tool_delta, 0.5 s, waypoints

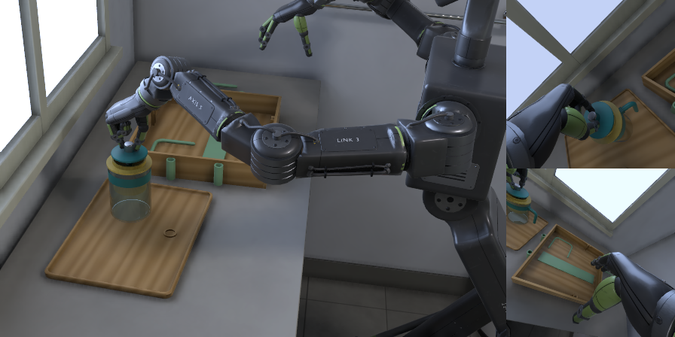R 124 684 1668, 0 100 0, -96 0 27, 96, tips 15 -12 123, 21 106 124, 4 106 125, -13 107 122, -28 104 102. L -223 802 1358, 0 100 1, 97 0 -26, 8, tips 15 -30 124, 16 -61 126, 6 -45 63, -10 -43 56, -22 -42 51. Camera 991, 3 53 85, 100 -6 0

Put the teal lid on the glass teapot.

R500500500 L499499512500500500492t502489497i502512497m500500500r500500500l500500500
